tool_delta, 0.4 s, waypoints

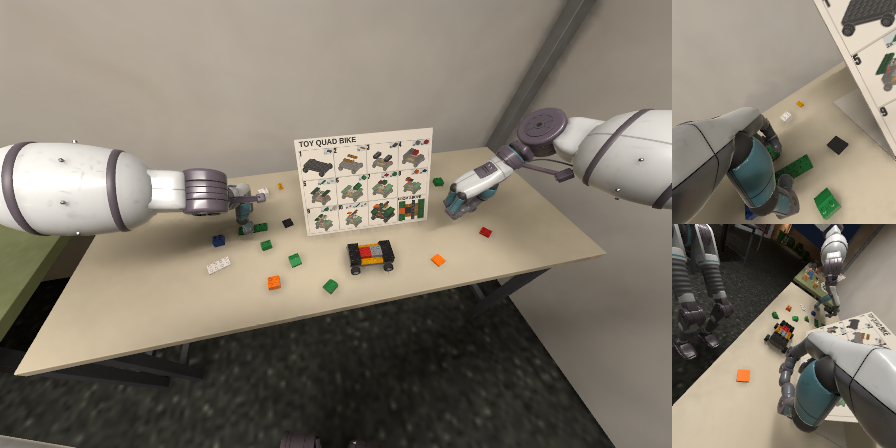R 347 478 429, 0 100 1, -99 0 -16, 0, tips 23 51 131, 32 64 133, 9 55 82. L -264 525 450, 0 100 2, 23 2 -97, 27, tips 24 -26 133, 25 -90 136, 9 -55 93. Base. Head 6 51. Camera 606, 0 77 63, 100 0 0

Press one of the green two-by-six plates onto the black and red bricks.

R500500500500500500500t500497501i497503502m500501498 L484493541500500500501t500501500m500500499 E498500
